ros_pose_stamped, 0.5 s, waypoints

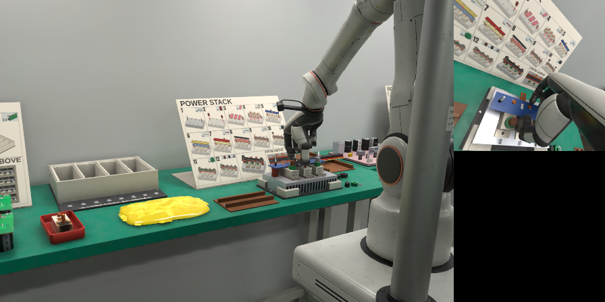R 573 -142 72, -7 -6 -100, 95 -30 -5, 19, tips 24 38 155, 24 94 156, 9 63 96, -14 60 84, -31 57 77. Base. Camera -399 670 398, 85 -48 -22, -49 -87 2
pose: {position: {x: 0.5735, y: -0.1422, z: 0.0717}, orientation: {x: 0.805, y: 0.592, z: -0.046, w: 0.003}}
gripper: {position: 0.0187}
thumb: {thumb_x: 0.0237, thumb_y: 0.0383, thumb_z: 0.1552}
index: {index_x: 0.0242, index_y: 0.0940, index_z: 0.1565}
middle: {middle_x: 0.0090, middle_y: 0.0627, middle_z: 0.0955}
ring: {ring_x: -0.0139, ring_y: 0.0596, ring_z: 0.0842}
little: {little_x: -0.0307, little_y: 0.0573, little_z: 0.0769}
base: {forward: 0.0000, left: 0.0000, turn_left: 0.000}

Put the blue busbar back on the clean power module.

pose: {position: {x: 0.5734, y: -0.1425, z: 0.0722}, orientation: {x: 0.804, y: 0.592, z: -0.046, w: 0.003}}
gripper: {position: 0.0249}
thumb: {thumb_x: 0.0228, thumb_y: 0.0336, thumb_z: 0.1553}
index: {index_x: 0.0231, index_y: 0.0980, index_z: 0.1566}
middle: {middle_x: 0.0091, middle_y: 0.0627, middle_z: 0.0956}
ring: {ring_x: -0.0140, ring_y: 0.0596, ring_z: 0.0840}
little: {little_x: -0.0302, little_y: 0.0573, little_z: 0.0772}
base: {forward: -0.0001, left: 0.0001, turn_left: 0.000}
